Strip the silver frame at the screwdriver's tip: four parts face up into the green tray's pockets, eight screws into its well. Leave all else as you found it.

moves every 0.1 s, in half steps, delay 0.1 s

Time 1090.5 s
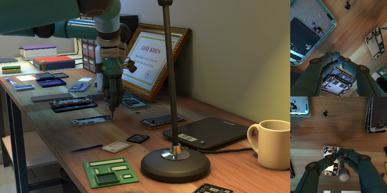C514 R470583556500600500552500415004t500491645i512509646m488513646e469500486 L466587595481595477466472410000t500506645i512496646m488497646e405526628

Rt500521489i500489495m500478489
hold
hold
hold
hold
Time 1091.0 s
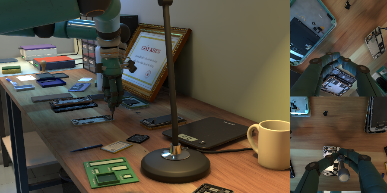C514 R470584556500600500552500415003t500491645i512509646m488513645e469500486 L466587595481595477467472410000t500506645i512496646m488497646e405526628

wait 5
R500502500
R500500498
R502498498
Rt500518491i500491497m500480491
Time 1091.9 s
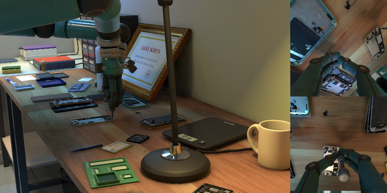C514 R470583556500600500552500415003t500491645i512509646m488513645e469500486 L466587595481595477466472410000t500506645i512496646m488497646e405526628

R500500500t500514493i500495498m500483492
R500504500
hold
R500504500t500515492i500493497m500482492
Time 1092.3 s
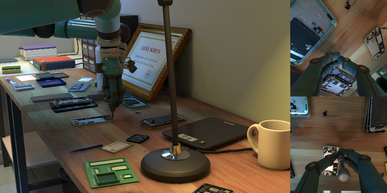C514 R470583556500600500552500415004t500490645i512509646m488513645e469500486 L466587595481595477466472410000t500506645i512496646m488497646e405526628

Rt500518491i500492496m500480491
Rt500520490i500490496m500479490
Rt500521489i500489495m500478489
hold
hold
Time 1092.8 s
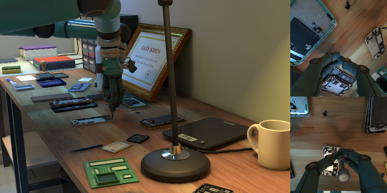C514 R470584556500600500552500415003t500491645i512509646m488513645e469500486 L466587595481595477467472410000t500506645i512496646m488497646e405526628

R500504500
hold
hold
hold
hold
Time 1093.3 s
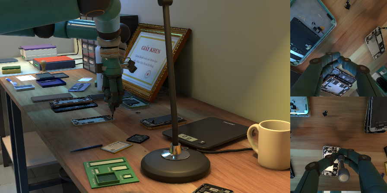C514 R470584556500600500552500415003t500491645i512509646m488513645e469500486 L466587595481595477466472410000t500506645i512496646m488497646e405526628

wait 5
R500502500
hold
R500500500
R500496500
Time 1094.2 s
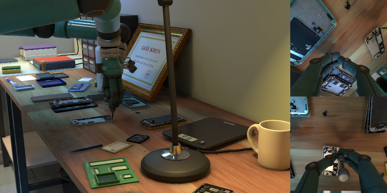C514 R470584556500600500552500415003t500491645i512509646m488513645e469500486 L466587595481595477466472410000t500506645i512496646m488497646e405526628

R500492500t500518491i500492497m500480491
R500488500t500514493i500495498m500483492e498486498
R500486500500494500500
R498490500500458500500m500483493
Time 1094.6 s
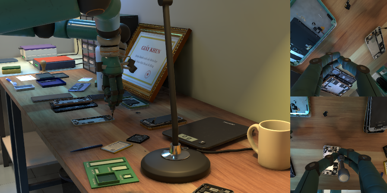C514 R470582556500600500552500415003t500490645i512509646m488513645e469499486 L466587595481595477466472410000t500506645i512496646m488497646e405526629

R496496501500418500500
R496500501500398500500e501506496
R498500498498396500500t500516492i500493497m500481491
R498500498498394500500t500519490i500491496m500479490
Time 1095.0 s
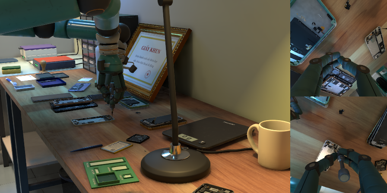C514 R470581556500600500586500450004t500490645i512509646m488513646e469499485 L466587595481595477467472410000t500506645i512496646m488497646e405526629

R498502498500394500500t500521489i500489495m500478489e501506496
R498500498500394500500
R498498498500396500500
R497500496498396500500t500520489
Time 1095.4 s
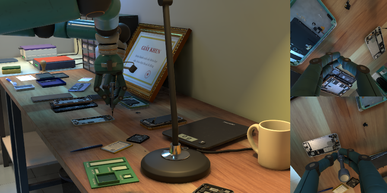C514 R469581556500600500597500525003t500491645i512509646m488513645e469500484 L466587595481595477467472410000t500506645i512496646m488497646e405526628

R499500496498394500500e501504494
R499502496500394500500
R500500498500402500500e501504494
R500500498500438500500
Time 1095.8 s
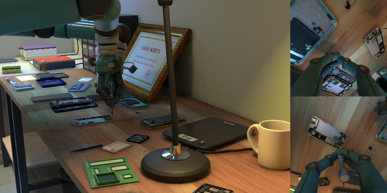C514 R469581555500600500544500590003t500491645i512509646m488513645e469503483 L466587595481595477466472410000t500506645i512496646m488497646e405526629

R500500500500476500500
Rt500518491i500491497m500479491
Rt500514493i500495498m500483492
hold
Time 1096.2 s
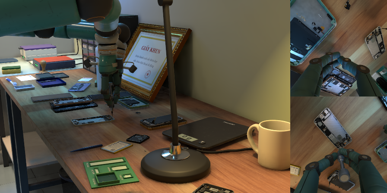C514 R469581555500600500526500597003t500491645i512509646m488513646e469503483 L466587595481595477466472410000t500506645i512496646m488497646e405526629

hold
Ri500494498
hold
hold
hold
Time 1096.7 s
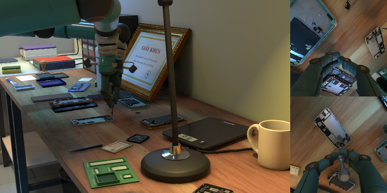C514 R469581555500600500526500596004t500491645i512509646m488513645e469503483 L466587595481595477467472410000t500506645i512496646m488497646e405526629

hold
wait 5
R500498502500542500500
R500498502500586500500e499492504
R501500504500604500500t500515493i500493497m500482492
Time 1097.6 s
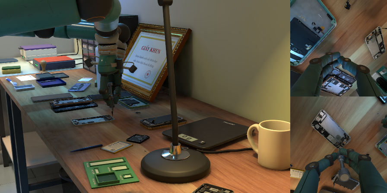C514 R469581555500600500554500584004t500490645i512509646m488513645e469502483 L466587595481595477466472410000t500506645i512496646m488497646e405526629

R501500504500604500500t500517491i500491496m500480491e499492504
R501500504502604500500t500519490i500490495m500478490
R503500504502606500500t500520489i500489495m500478489e498492502
R504500501500606500500
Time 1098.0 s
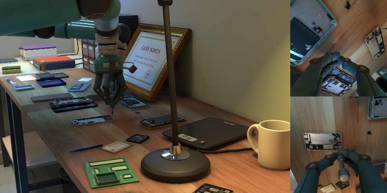C514 R469581556500600500595500532003t500491645i512509646m488513645e469501484 L466587595481595477467472410000t500506645i512496646m488497646e405526629

R504498501500606500500
R502500500500606500500e498492502
R502500502502604500500
R502500502502604500500e497486507
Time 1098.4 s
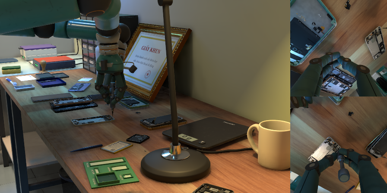C514 R470581556500600500585500448003t500491645i512509646m488513645e469499485 L466587595481595477467472410000t500506645i512496646m488497646e405526628

R504502499500598500500
R504504499500562500500
R500510500500524500500
R500510500t500518491i500492497m500480491
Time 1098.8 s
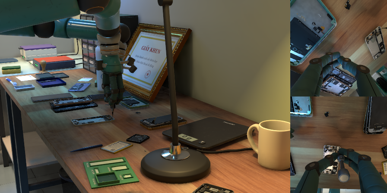C514 R470582556500600500552500415003t500491645i512509646m488513645e468499486 L466587595481595477467472410000t500506645i512496646m488497646e405526628

R500508500t500514493i500495498m500483492
R500506500
R500506500
hold
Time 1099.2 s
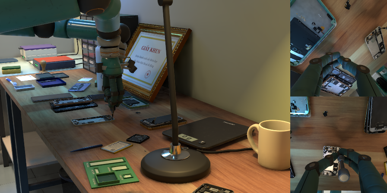C514 R470583556500600500552500415004t500490645i512509646m488513645e469499486 L466587595481595477466472410000t500506645i512496646m488497646e405526628

R500504500
hold
Rt500515493i500494498m500482492
Rt500517491i500492496m500480491
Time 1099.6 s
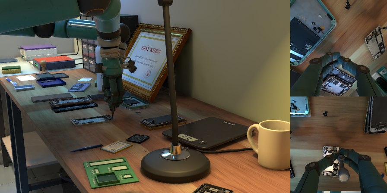C514 R470584556500600500552500415004t500490645i512509646m488513645e469499486 L466587595481595477466472410000t500506645i512496646m488497646e405526628

Rt500520490i500490496m500479490
Rt500521489i500489495m500478489
hold
hold
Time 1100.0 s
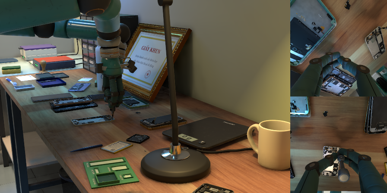C514 R470584556500600500552500415003t500491645i512509646m488513645e469499486 L466587595481595477467472410000t500506645i512496646m488497646e405526628

hold
hold
hold
hold
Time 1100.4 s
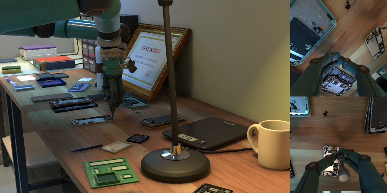C514 R470584556500600500552500415003t500491645i512509646m488513645e469499486 L466587595481595477466472410000t500506645i512496646m488497646e405526628

hold
hold
hold
R500498498
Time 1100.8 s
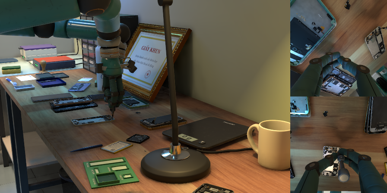C514 R470584556500600500552500415003t500491645i512509646m488513645e469499486 L466587595481595477466472410000t500506645i512496646m488497646e405526628

R500494498
Rt500518491i500492497m500480491
R500496500t500514493i500495498m500483492
hold
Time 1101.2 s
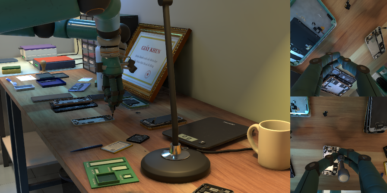C514 R470583556500600500552500415004t500490645i512509646m488513645e469499486 L466587595481595477466472410000t500506645i512496646m488497646e405526628

hold
R500502500m500483493
hold
R500504500
R500504500
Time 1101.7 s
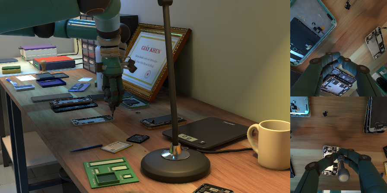C514 R470583556500600500552500415004t500490645i512509646m488513646e469499486 L466587595481595477467472410000t500506645i512496646m488497646e405526628

R500504500
R500504500
hold
Rt500515493i500494498m500482492
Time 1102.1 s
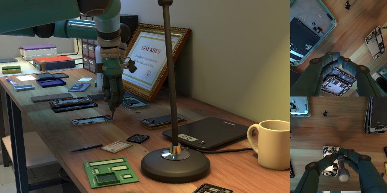C514 R470584556500600500552500415004t500490645i512509646m488513646e469500486 L466587595481595477466472410000t500506645i512496646m488497646e405526628

Rt500517492i500492497m500480491
Rt500520490i500490496m500478490
Rt500520489i500489495m500478489
hold
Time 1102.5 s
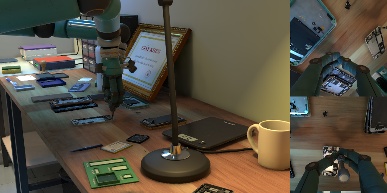C514 R470584556500600500552500415003t500491645i512509646m488513645e469500486 L466587595481595477467472410000t500506645i512496646m488497646e405526628

Rt500520489
hold
hold
hold
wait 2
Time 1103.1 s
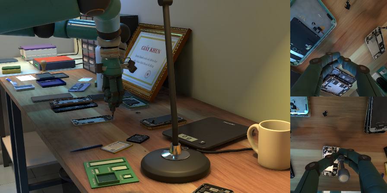C514 R470584556500600500552500415003t500491645i512509646m488513645e469500486 L466587595481595477466472410000t500506645i512496646m488497646e405526628

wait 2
R500500500
R500498500
Rt500518491i500492497m500479491
R498498500t500514493i500495498m500483492
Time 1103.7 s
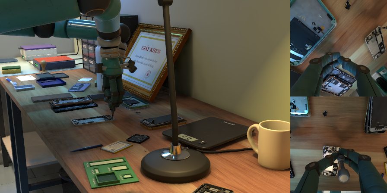C514 R470583556500600500552500415003t500491645i512509646m488513645e469499486 L466587595481595477467472410000t500506645i512496646m488497646e405526628

R498500500
R500502500
R500504500
R500504500
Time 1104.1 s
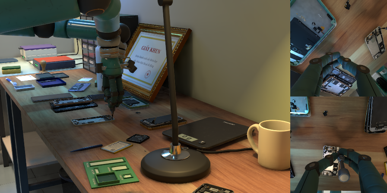C514 R470583556500600500552500415004t500490645i512509646m488513645e469500486 L466587595481595477466472410000t500506645i512496646m488497646e405526628

hold
Rt500516492i500493497m500481491
Rt500518491i500491497m500479491
Rt500521489i500489495m500478489
hold
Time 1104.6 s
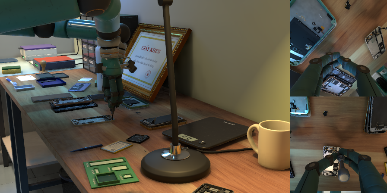C514 R470584556500600500552500415003t500491645i512509646m488513645e469500486 L466587595481595477467472410000t500506645i512496646m488497646e405526628

hold
hold
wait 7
R500504500500468500500
R498504500500436500500
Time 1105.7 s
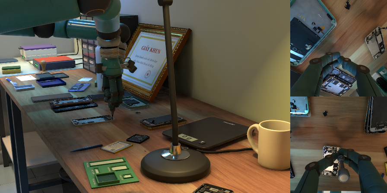C514 R470584556500600500554500416003t500491645i512509646m488513645e469500486 L466587595481595477466472410000t500506645i512496646m488497646e405526628

R498504498500412500500e501504496
R498504498498398500500
R498504498498392500500
R498504498500390500500e501508496
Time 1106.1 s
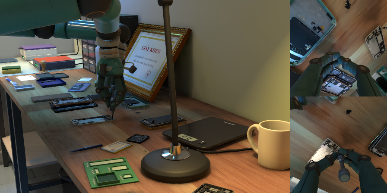C514 R470584556500600500595500467003t500491645i512509646m488513645e469501486 L466587595481595477466472410000t500506645i512496646m488497646e405526629

R497504496500390500500
R497504496498390500500
R497504496498392500500e501506496
R497504496500392500500
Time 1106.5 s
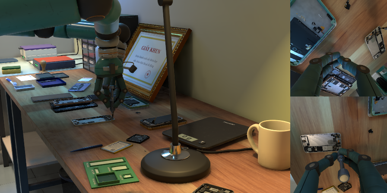C514 R469584556500600500584500554003t500491645i512509646m488513645e469503485 L466587595481595477467472410000t500506645i512496646m488497646e405526628

R499504494500390500500e501504494
R501504494498390500500
R501504496498392500500
R501504496498398500500e501506494
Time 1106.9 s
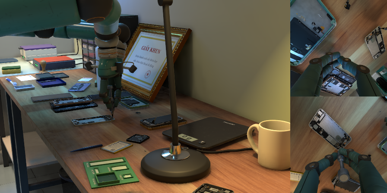C514 R469584555500600500520500598003t500491645i512509646m488513645e470504483 L466587595481595477466472410000t500506645i512496646m488497646e405526629

R499504496500436500500
R500504498500476500500
hold
hold
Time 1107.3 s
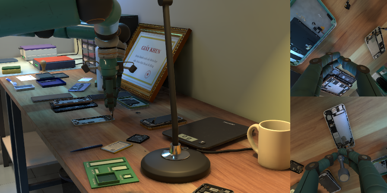C514 R469584555500600500491500600003t500491645i512509646m488513645e470504483 L466587595481595477467472410000t500506645i512496646m488497646e405526629

hold
hold
hold
hold
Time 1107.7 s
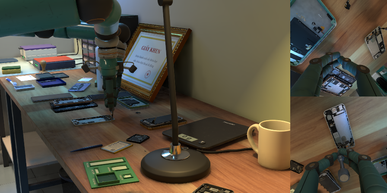C514 R469584555500600500491500600003t500491645i512509646m488513645e470504483 L466587595481595477467472410000t500506645i512496646m488497646e405526629

hold
hold
hold
hold
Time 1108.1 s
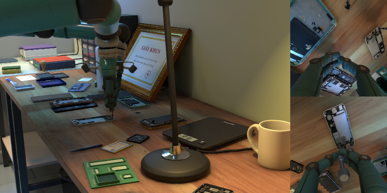C514 R469584555500600500491500600003t500491645i512509646m488513645e470504483 L466587595481595477466472410000t500506645i512496646m488497646e405526629

hold
R500504498498474500500
R500504498498444500500
R502504498498422500500e500500500
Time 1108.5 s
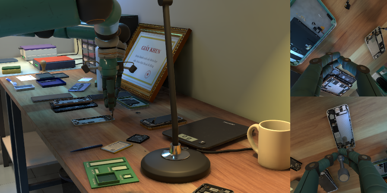C514 R469584555501600500472500596003t500491645i512509646m488513645e470505483 L466587595481595477466472410000t500506645i512496646m488497646e405526629

R501504496500412500500
R502504498500406500500
R502504498498404500500
R504504499498404500500e500502502
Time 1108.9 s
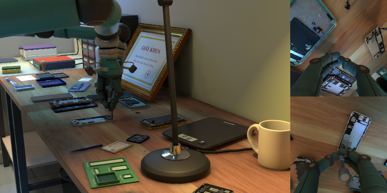C514 R470584554501600500423500564003t500491645i512509646m488513645e470505482 L466587595481595477466472410000t500506645i512496646m488497646e405526629

R504504499498404500500
R504504499498406500500
R504504501498406500500
R502504502498404500500e500504502
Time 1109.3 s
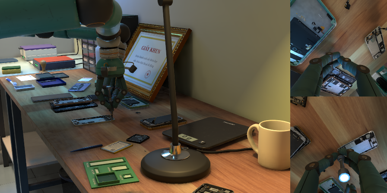C514 R470584554500600500400500500003t500491645i512509646m488513645e470506482 L466587595481595477466472410000t500506645i512496646m488497646e405526629

R502504502498404500500
R503504504500404500500
R503504504500404500500e500504502
R500504502500404500500
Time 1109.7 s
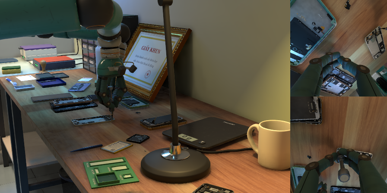C514 R471584555500600500424500435003t500491645i512509646m488513645e470507482 L466587595481595477467472410000t500506645i512496646m488497646e405526629

R500504502498412500500
R500504502498444500500
hold
R500504498500496500500
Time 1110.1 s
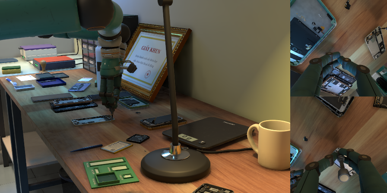C514 R471584556500600500466500406003t500491645i512509646m488513645e470508483 L466587595481595477467472410000t500506645i512496646m488497646e405526628

hold
hold
hold
hold
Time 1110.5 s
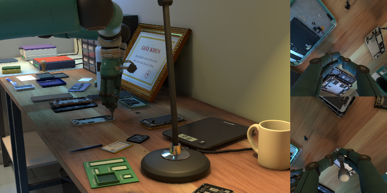C514 R471584555500600500466500406003t500491645i512509646m488513645e470508483 L466587595481595477466472410000t500506645i512496646m488497646e405526628

hold
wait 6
R502500500
R502496500
R500494500e498488502
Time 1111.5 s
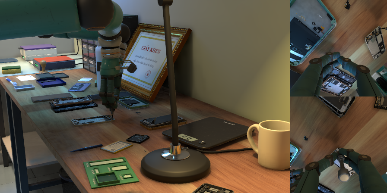C514 R471583555500600500466500406003t500491645i512509646m488513645e470508483 L466587595481595477466472410000t500506645i512496646m488497646e405526628

Rt500516492i500495498m500482492e498488502
Rt500514493i500496499m500483493
R500502500
R500502500i500495498
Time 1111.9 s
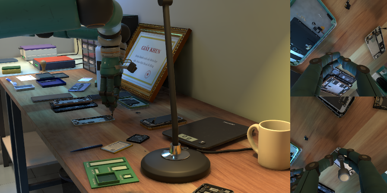C514 R471583555500600500466500406004t500490645i512509646m488513645e470506483 L466587595481595477467472410000t500506645i512496646m488497646e405526628

R500502500
R500504500
R500504500
R500504500
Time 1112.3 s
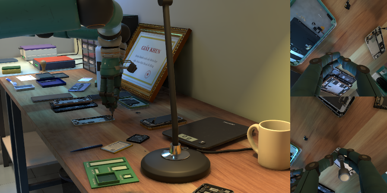C514 R471584555500600500466500406004t500490645i512509646m488513645e470507483 L466587595481595477466472410000t500506645i512496646m488497646e405526628

R500504500
hold
hold
hold
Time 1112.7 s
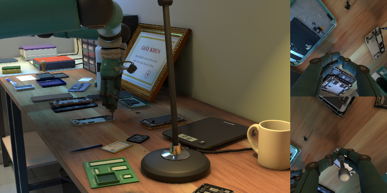C514 R471584555500600500466500406004t500490645i512509646m488513645e470507483 L466587595481595477466472410000t500506645i512496646m488497646e405526628

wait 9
R500496500
R500492500
R500492500
hold
